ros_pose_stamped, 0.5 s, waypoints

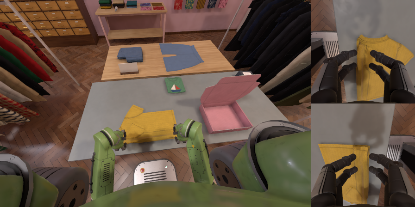R 295 -181 90, 23 1 -97, -97 -1 -23, 30, tips 18 -23 145, 18 22 145, -18 22 145, -18 -22 145. L 298 180 90, 23 0 -97, 97 1 23, 30, tips 19 24 145, 18 -22 145, -18 -24 145, -18 24 145. Base. Camera 99 -9 766, 56 -7 -83, -12 -99 0
right_pose: {position: {x: 0.2952, y: -0.1808, z: 0.0899}, orientation: {x: -0.706, y: 0.699, z: -0.082, w: 0.085}}
right_gripper: {position: 0.0298}
right_thumb: {thumb_x: 0.0182, thumb_y: -0.0235, thumb_z: 0.1453}
right_index: {index_x: 0.0184, index_y: 0.0223, index_z: 0.1451}
right_middle: {middle_x: -0.0184, middle_y: 0.0218, middle_z: 0.1452}
right_ring: {ring_x: -0.0184, ring_y: -0.0222, ring_z: 0.1451}
left_pose: {position: {x: 0.2982, y: 0.1803, z: 0.0900}, orientation: {x: 0.699, y: 0.705, z: 0.084, w: 0.083}}
left_gripper: {position: 0.0298}
left_thumb: {thumb_x: 0.0187, thumb_y: 0.0238, thumb_z: 0.1454}
left_index: {index_x: 0.0184, index_y: -0.0221, index_z: 0.1454}
left_middle: {middle_x: -0.0184, middle_y: -0.0237, middle_z: 0.1451}
left_ring: {ring_x: -0.0184, ring_y: 0.0235, ring_z: 0.1454}
base: {forward: 0.0000, left: 0.0000, turn_left: 0.000}

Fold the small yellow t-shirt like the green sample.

right_pose: {position: {x: 0.4453, y: -0.1798, z: 0.0795}, orientation: {x: -0.710, y: 0.703, z: -0.026, w: 0.024}}
right_gripper: {position: 0.0314}
right_thumb: {thumb_x: 0.0182, thumb_y: -0.0235, thumb_z: 0.1463}
right_index: {index_x: 0.0184, index_y: 0.0239, index_z: 0.1465}
right_middle: {middle_x: -0.0184, middle_y: 0.0241, middle_z: 0.1466}
right_ring: {ring_x: -0.0184, ring_y: -0.0238, ring_z: 0.1464}
left_pose: {position: {x: 0.4898, y: 0.1365, z: 0.0800}, orientation: {x: 0.703, y: 0.710, z: 0.025, w: 0.027}}
left_gripper: {position: 0.0336}
left_thumb: {thumb_x: 0.0185, thumb_y: 0.0247, thumb_z: 0.1467}
left_index: {index_x: 0.0184, index_y: -0.0254, index_z: 0.1461}
left_middle: {middle_x: -0.0184, middle_y: -0.0253, middle_z: 0.1463}
left_ring: {ring_x: -0.0184, ring_y: 0.0247, ring_z: 0.1464}
base: {forward: -0.0001, left: -0.0002, turn_left: 0.000}
